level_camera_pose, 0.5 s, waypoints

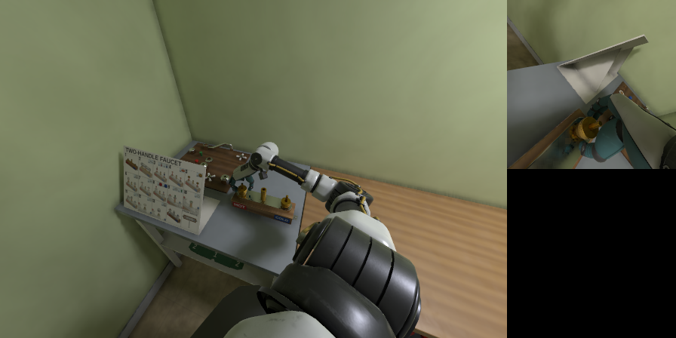R -50 586 513, 1 100 1, -100 1 1, 48, tips 15 15 124, 23 78 125, 6 78 125, -10 40 66, -22 39 59. Base. Head -48 42. Camera 689, 0 67 74, 100 0 0
R487646378501600501400501501048t500500500i500500500m500500500r500500500l500500500 B500500500 E500500

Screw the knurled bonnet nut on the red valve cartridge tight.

R487646378500600501428501431034t500507500i500493500m500491500 E501500
